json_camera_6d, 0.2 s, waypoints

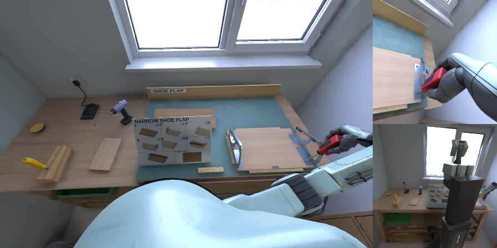R 662 101 636, -1 61 79, 46 -70 54, 35, tips 18 29 148, 30 84 150, 7 84 150, -13 51 67. Base. Head -20 52. Camera 799, 0 -61 -79
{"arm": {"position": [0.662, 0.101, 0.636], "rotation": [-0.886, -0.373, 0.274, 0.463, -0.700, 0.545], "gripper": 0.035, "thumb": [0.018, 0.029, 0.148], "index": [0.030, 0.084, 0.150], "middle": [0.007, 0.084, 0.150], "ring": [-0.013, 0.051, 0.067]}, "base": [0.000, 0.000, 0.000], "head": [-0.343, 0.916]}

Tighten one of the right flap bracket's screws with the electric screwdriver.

{"arm": {"position": [0.662, 0.103, 0.639], "rotation": [-0.886, -0.373, 0.274, 0.463, -0.700, 0.544], "gripper": 0.021, "thumb": [0.024, 0.065, 0.136], "index": [0.028, 0.064, 0.144], "middle": [0.007, 0.065, 0.142], "ring": [-0.013, 0.051, 0.068]}, "base": [0.000, 0.000, -0.001], "head": [-0.361, 0.919]}
